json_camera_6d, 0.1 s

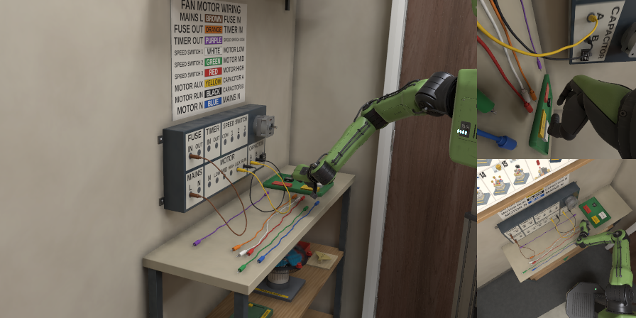R 264 96 1934, 30 38 87, -81 -38 45, 11, tips 17 28 107, 17 66 108, 6 43 74, -10 40 66. Base. Camera 647, 2 -97 -25
{"arm": {"position": [0.264, 0.096, 1.934], "rotation": [-0.504, 0.842, -0.193, -0.808, -0.381, 0.449], "gripper": 0.011, "thumb": [0.017, 0.028, 0.107], "index": [0.017, 0.066, 0.108], "middle": [0.006, 0.043, 0.074], "ring": [-0.010, 0.040, 0.066]}, "base": [0.000, 0.000, 0.000]}

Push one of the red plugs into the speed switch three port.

{"arm": {"position": [0.256, 0.114, 1.942], "rotation": [-0.297, 0.918, -0.264, -0.909, -0.187, 0.373], "gripper": 0.011, "thumb": [0.017, 0.028, 0.107], "index": [0.017, 0.066, 0.108], "middle": [0.006, 0.043, 0.074], "ring": [-0.010, 0.041, 0.065]}, "base": [0.000, 0.000, 0.000]}
